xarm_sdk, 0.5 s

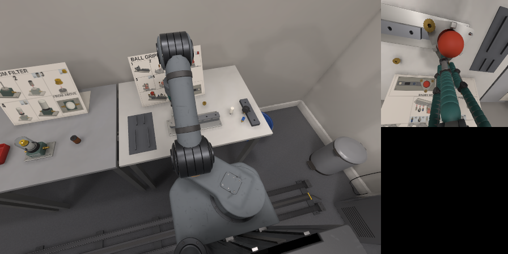R 583 93 110, 0 0 -100, -80 61 -1, 23. Camera 6 153 844, 51 -12 -85, -23 -97 0
arm.set_servo_cartesian([582.6, 93.2, 110.5, -179.7, -0.1, -127.3])
arm.set_gripper_position(156)

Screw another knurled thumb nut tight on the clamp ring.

arm.set_servo_cartesian([582.5, 93.4, 110.7, -179.7, 0.0, -127.2])
arm.set_gripper_position(255)
